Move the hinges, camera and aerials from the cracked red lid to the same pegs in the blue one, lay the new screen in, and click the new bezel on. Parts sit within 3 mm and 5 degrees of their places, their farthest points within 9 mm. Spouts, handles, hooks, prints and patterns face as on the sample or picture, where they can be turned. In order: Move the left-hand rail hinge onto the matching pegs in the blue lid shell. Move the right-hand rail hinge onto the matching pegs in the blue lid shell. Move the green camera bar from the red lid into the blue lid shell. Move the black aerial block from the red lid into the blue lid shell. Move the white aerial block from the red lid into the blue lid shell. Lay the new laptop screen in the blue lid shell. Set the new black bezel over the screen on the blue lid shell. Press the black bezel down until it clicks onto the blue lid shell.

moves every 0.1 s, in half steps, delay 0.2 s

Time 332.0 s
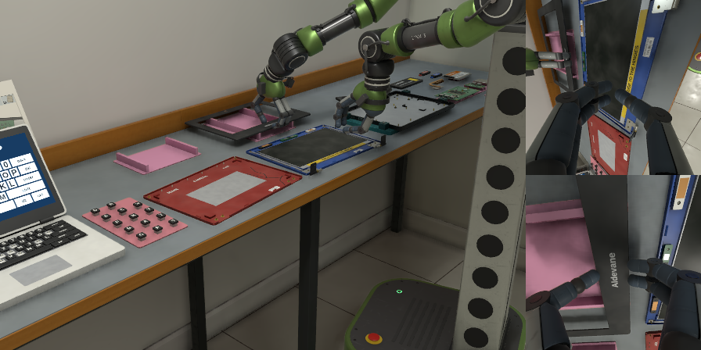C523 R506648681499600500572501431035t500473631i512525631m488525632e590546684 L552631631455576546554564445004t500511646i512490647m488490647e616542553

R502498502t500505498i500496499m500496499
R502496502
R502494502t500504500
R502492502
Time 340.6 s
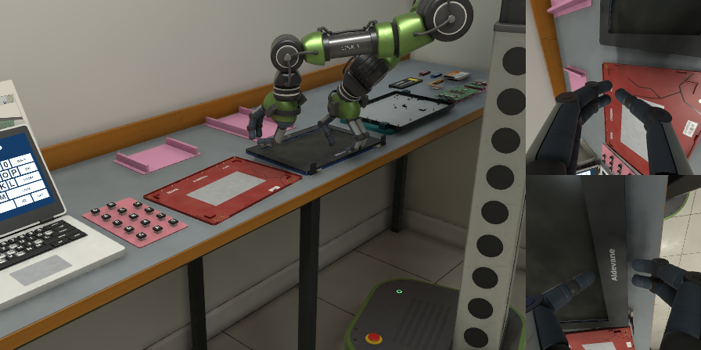C523 R550647633499600500570501428046t500468630i512531631m488531631e618554676 L498631610455577546554564445004t500511646i512490647m488490647e597556594

R504476502500506500500t500505500i500495500m500495500
R509456507500512500500
R522456520500524500500t500505500i500495500m500495500
R535472533500536500500t500505500i500495500m500495500
R547494544500546500500t500505500i500495500m500495500
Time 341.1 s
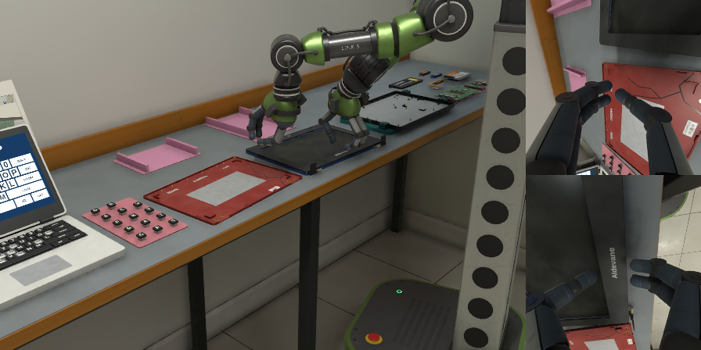C523 R551643633499600501567501426038t500472630i512527631m488527631e619555677 L498631610455577546554564445004t500511646i512490647m488490647e597556594

R549510549500550500500t500505500i500495500m500495500
R552518553500552500500t500505500i500495500m500495500
R552522553500552500500t500505500i500495500m500495500 L502498504
R553524551500550500500t500505500i500495500m500495500 L502502520493500495500
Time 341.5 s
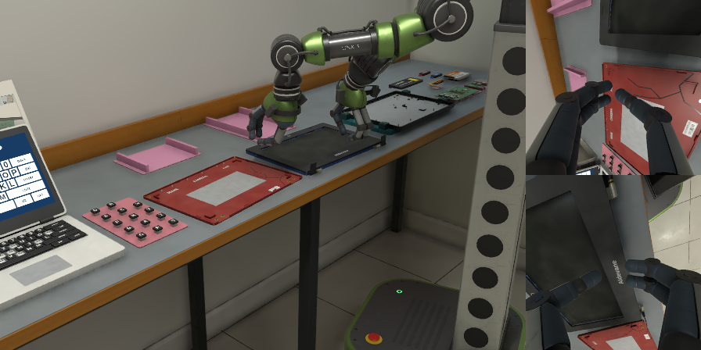C523 R558642640499600500547501412027t500478630i512521631m488521631e624556682 L498631610455577546554564445004t500511646i512490647m488490647e597556594

R553524549500550500500t500505500i500495500m500495500 L502506540487500487500
R547522546500544498500t500505500i500495500m500495500 L502512564478502478500
R538516538500536498500t500505500i500495500m500495500 L502516582473502473500
R525510526500524498500t500502500i500498500m500498500 L501518592469500469500
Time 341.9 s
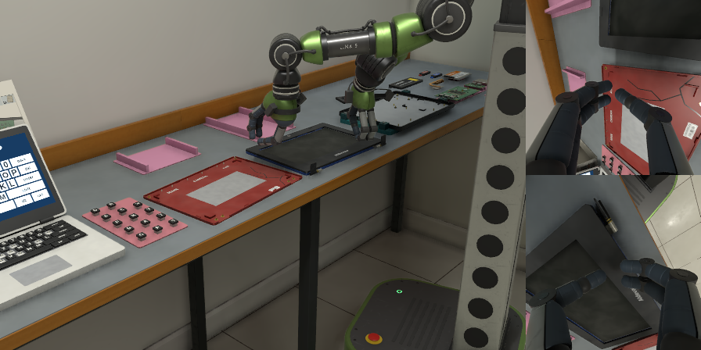C523 R566646648499600500520501402015t500484630i512515631m488516631e627557686 L498632614458580543556560443004t500511646i512490647m488490647e594557593

Rt500503499i500498499m500498499 L502520596467500467500
R507502505t500502500i500498500m500498500 L502520598464500465500
Rt500503498i500498499m500498499 L504520600464502465500
Rt500505497i500496498m500496498 L504518600464502465500
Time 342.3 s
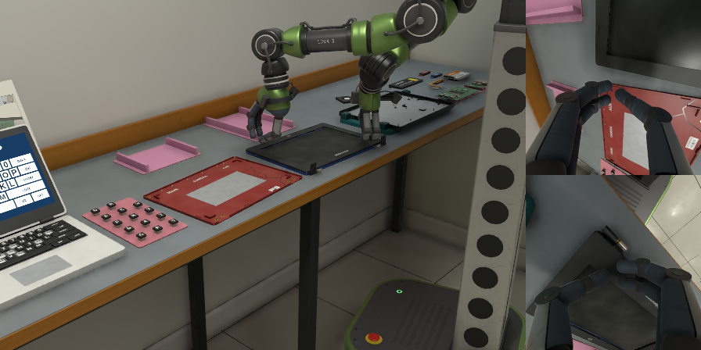C523 R569648652500600500507500400007t500488629i512512630m488512630e629557688 L498635628473592528565539434004t500511646i512490647m488490647e578557596

Rt500501500i500499500m500499500 L504520596467502467500
Rt500502499i500498499m500498499 L504526580471500471500
Rt500498502i500501501m500501501 L504532558478500476500
L505526532484500483500
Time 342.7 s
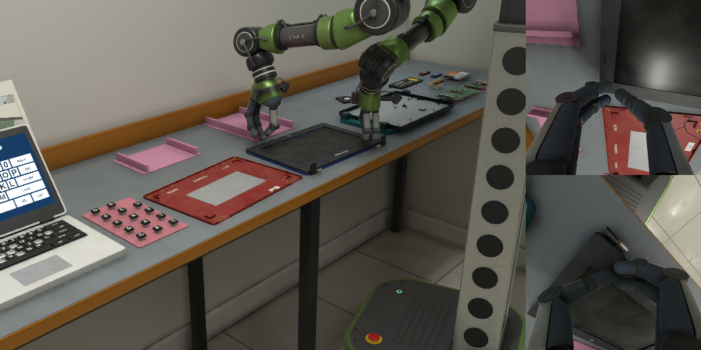C523 R570648652500600500507500400001t500491628i512509629m488509629e629557688 L499640643491599509569513429004t500511646i512490647m488490647e559552610

L503516514
Rt500499501
L502502500
hold
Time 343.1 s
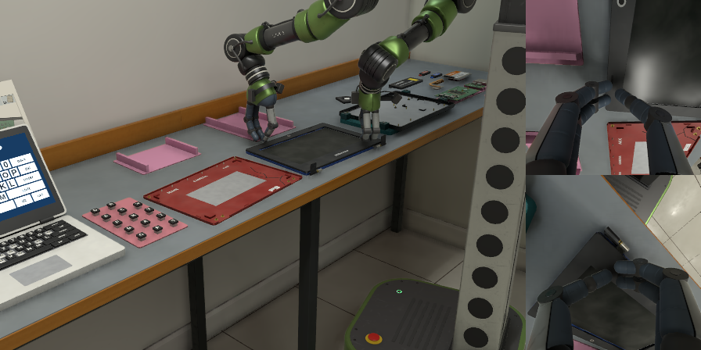C523 R570648652500600500507500400003t500490629i512510630m488510630e629557688 L499644648500600500569500428004t500511646i512490647m488490647e550548618

hold
hold
hold
hold
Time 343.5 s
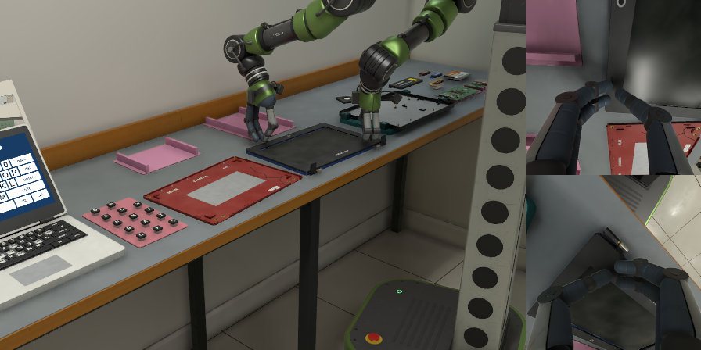C523 R570648652500600500507500400004t500489630i512510630m488510630e629557688 L499644648500600500569500428004t500511646i512490647m488490647e550547618

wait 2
R502506500 L502506498
R502514498 L502514498
R502518498 L500518498
R502518500 L502520500
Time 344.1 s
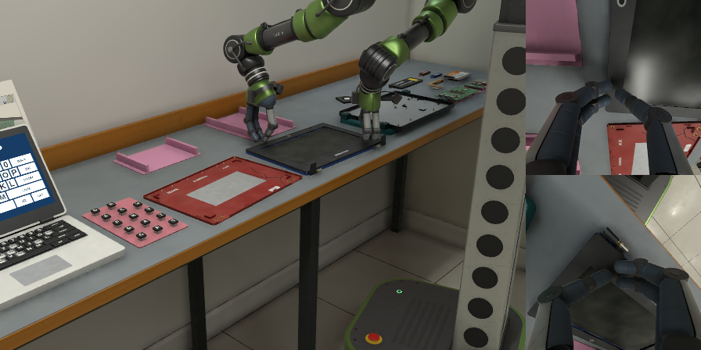C523 R570648652500600500507500400004t500489630i512510630m488510630e629557687 L499644648500600500569500428004t500511646i512490647m488490647e549547618

R502518500500500502500 L502518500
R502518500 L502518500
R502520500 L504522500
R500522498t500498502i500500501 L502524498
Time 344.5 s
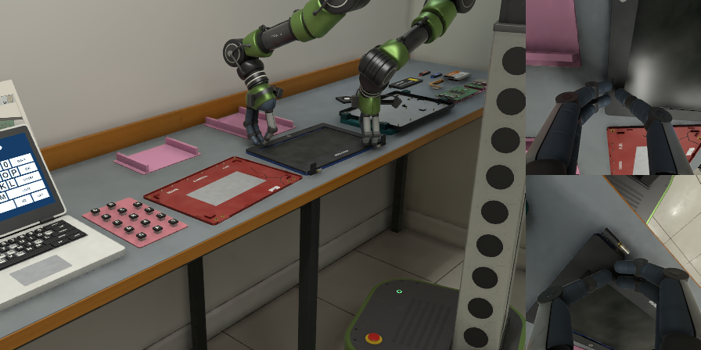C523 R570651652500600501507501400003t500490628i512510630m488510630e628557687 L499647648500600500569500428004t500511645i512490647m488490647e547545620

hold
R500520500t500500501i500499500m500499500
Rt500503499i500497499m500497499 Lt500501500
Rt500507497i500495498m500495498 Lt500497499i500502499m500502499
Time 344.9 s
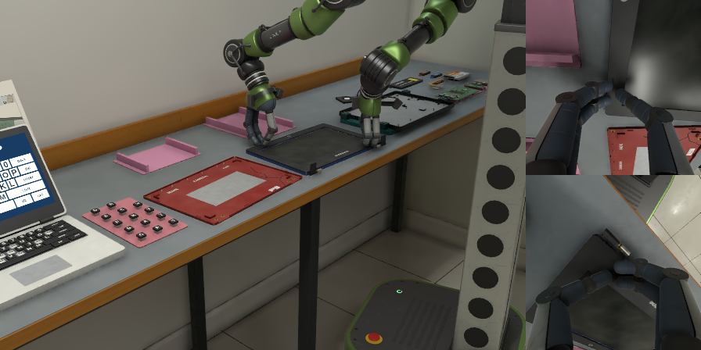C523 R570651652499600501507501400003t500489627i512509629m488509629e627557686 L499647648500600500569500428004t500511645i512490646m488490646e545544621

Rt500508497i500494498m500494498 L504524498t500494498i500505499m500505499
Lt500489496i500508497m500508497
Rt500501500i500498501m500498501 Lt500483493i500512495m500513495
Rt500498502i500501502m500501502 L504508498502500502500t500489495i500506497m500507497
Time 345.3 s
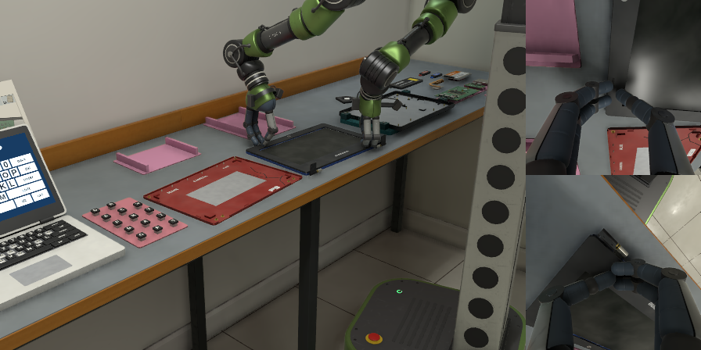C523 R570652651499600500507500400000t500496623i512505626m488505626e627557686 L499647648500600500570500428002t500511644i512493645m488492645e545545621

Rt500487505i500512505m500512505 L507478493t500508502i500491502m500492502
Rt500474507i500524506m500524506 L509452491505502508500t500525505i500477504m500477504
Rm500522506 L509426491512504517500t500528504i500473503m500477503
Rt500473507i500523506m500523506 L515414488517506526500t500522502i500478502m500478502
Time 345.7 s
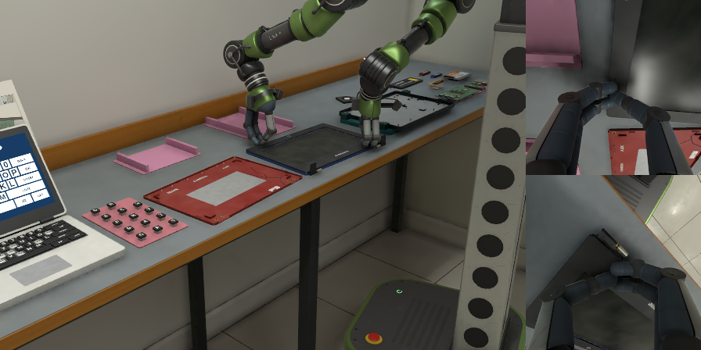C523 R570652652499600500507500400000t500493624i512508626m488508626e627557686 L499647648499600501569501428000t500507642i512493644m488493644e550548618

Rt500473507i500523505m500524505 L522408482522508534500i500488500
Rt500473506i500522504m500522504 L528402477522510538500m500493500
Rt500475506i500520504m500520504 L533390473524510540500
R509516507t500477505i500504501m500517504 L537384470524510538500
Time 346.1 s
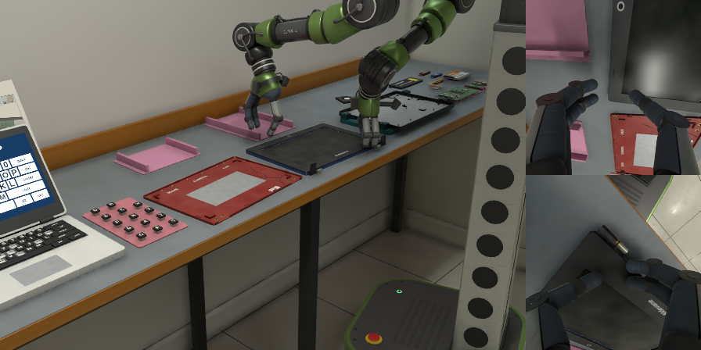C523 R569651651499600500507500400038t500473627i512529630m488528629e627557686 L500634647485598510566517427048t500533645i512468647m488468647e568555605

R509496509t500480506i500494500 L535390472519508532500
R509470507t500492503i500491500m500513506 L530408477515506527500
R513436505496498502500t500494502i500493499 L520438484510504517500
R514404497493496507500t500499500m500501502 L513464493
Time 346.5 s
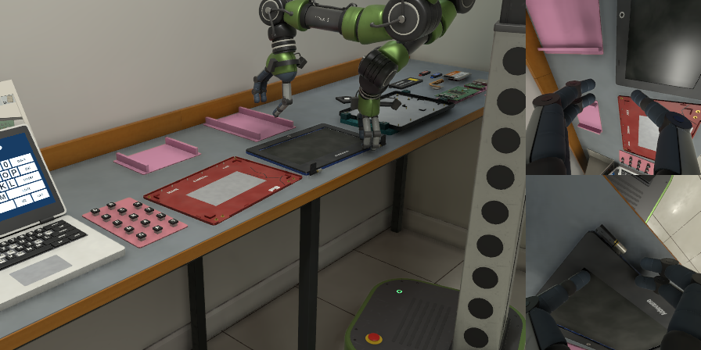C523 R569651651499600500507500400062t500459632i512538633m488539631e628557687 L505616642467592523557538427050t500534645i512467646m488467647e586557593

R521386488491492509500t500506499m500490499
R526380481489490509500t500509498m500488498
R530380477489490511500
R532384475489490511500m500495499
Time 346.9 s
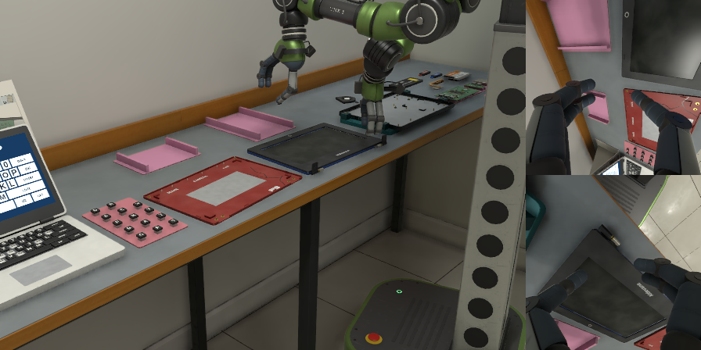C523 R571636650496600497510497401060t500459632i512533632m488540634e635557694 L507610641463589526553544427050t500534645i512467646m488467647e589557591

R528400477491492509500
R524420481493494507500
R517448488
R509472493498498502500
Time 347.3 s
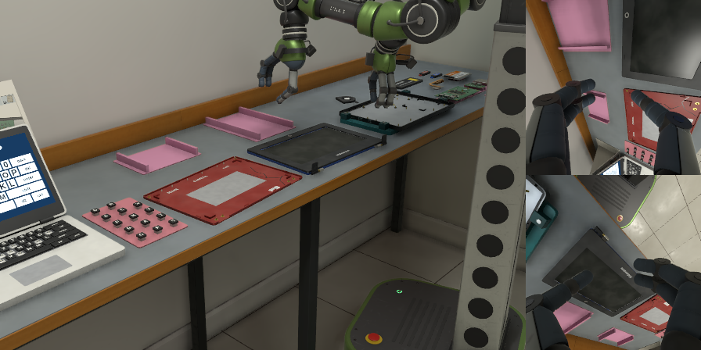C523 R575619646491599490515492401051t500465631i512533632m488534632e640557700 L507610641463589526553544427050t500534645i512467646m488467647e589557591

R506488495
hold
hold
hold
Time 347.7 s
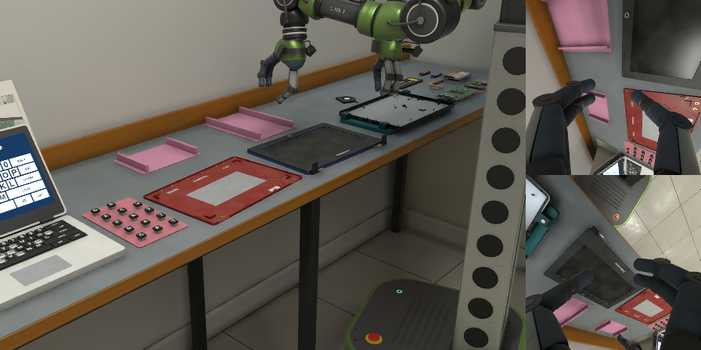C523 R577614645489599489517491402051t500465631i512533632m488533632e641557700 L507610641463589526553544427050t500534645i512467646m488467647e589557591

hold
hold
hold
hold
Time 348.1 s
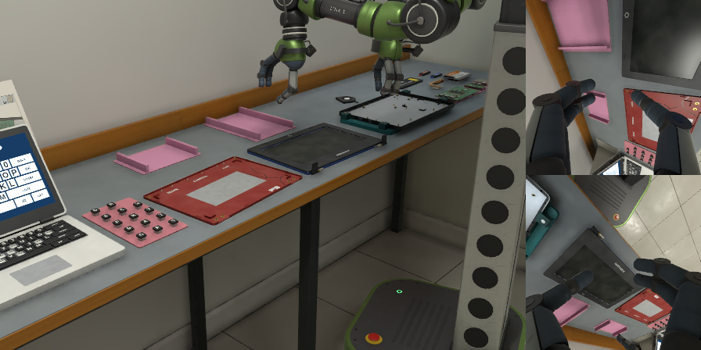C523 R577614645489599489517491402051t500465631i512533632m488533632e641557700 L507610641463589526553544427050t500534645i512467646m488467647e589557591

hold
hold
hold
hold
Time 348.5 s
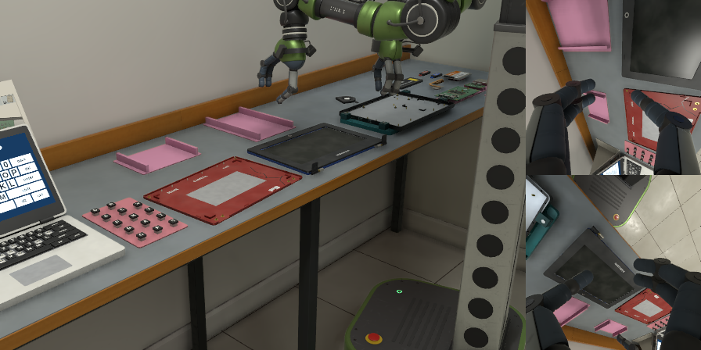C523 R577614645489599489517491402051t500465631i512533632m488533632e641557700 L507610641463589526553544427050t500534645i512467646m488467647e589557591

done
